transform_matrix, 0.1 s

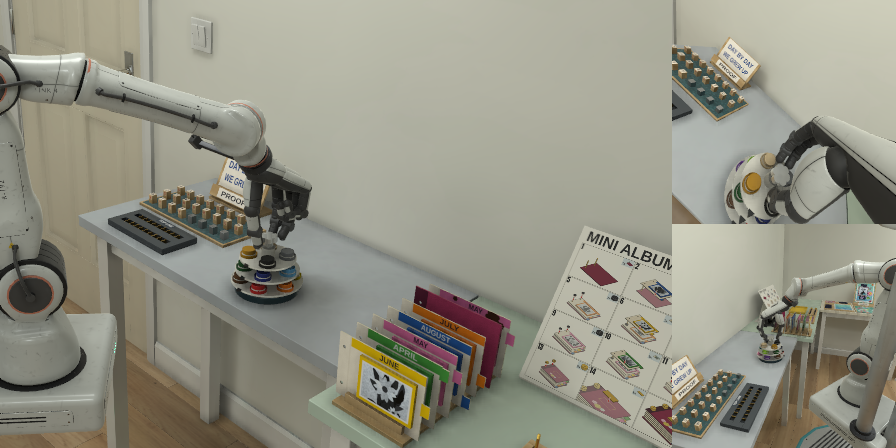R 493 178 930, 0 -2 -100, 68 74 -1, 45, tips 21 33 177, 34 99 178, 9 100 178, -14 57 94, -30 55 84. Base. Camera 333 -1245 1595, 19 90 -40, 98 -17 8
matrix: -0.737 0.676 0.003 0.493 0.676 0.737 -0.017 0.178 -0.014 -0.011 -1.000 0.930; gripper: 0.045; thumb: 0.021 0.033 0.177; index: 0.034 0.099 0.178; middle: 0.009 0.100 0.178; ring: -0.014 0.057 0.094; little: -0.030 0.055 0.084
base: 0.000 0.000 0.000

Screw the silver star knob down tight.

matrix: -0.880 0.475 0.000 0.494 0.475 0.880 -0.008 0.177 -0.003 -0.007 -1.000 0.931; thumb: 0.022 0.033 0.177; index: 0.034 0.100 0.178
